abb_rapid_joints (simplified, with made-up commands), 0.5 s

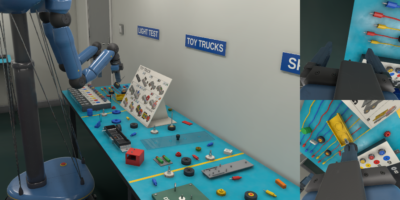R joints -22 7 119 4 -112 55, 459 -47 162, 21 16 -97, -50 -83 -24, 2. L joints 27 11 104 0 -115 -27, 447 400 105, 0 0 -100, 0 -100 0, 94. Torso joints 671. Base. Camera -218 -1925 668, 42 86 -31, 90 -43 1
T_ROB_R: MoveAbsJ [-21.9,7.1,119.1,4.2,-111.7,55.4], v10, fine, tool0;
T_ROB_R: g_MoveTo 2.0;
T_ROB_L: MoveAbsJ [26.6,11.4,103.8,0.0,-115.2,-26.6], v10, fine, tool0;
T_ROB_L: g_MoveTo 94.0;
Set_torso [670.9];
Set_base [0.0,0.0,0.0];

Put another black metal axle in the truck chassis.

T_ROB_R: MoveAbsJ [-3.0,2.6,125.7,14.4,-112.4,62.7], v300, fine, tool0;
T_ROB_R: g_MoveTo 0.4;
T_ROB_L: MoveAbsJ [26.6,11.4,103.9,0.0,-115.2,-26.6], v10, fine, tool0;
Set_base [0.0,0.1,0.0];
